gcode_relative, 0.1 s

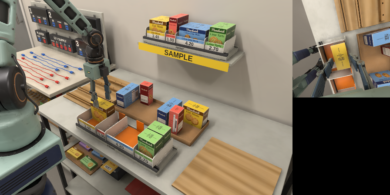R 430 116 143, 1 -1 -100, 100 4 1, 63. Base. Camera -111 -559 665, 67 52 -52, 61 -79 -1

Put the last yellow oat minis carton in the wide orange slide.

G91 G1 X5.2 Y-6.9 Z8.1 A-0.3 B0.1 C2.3 S62.9
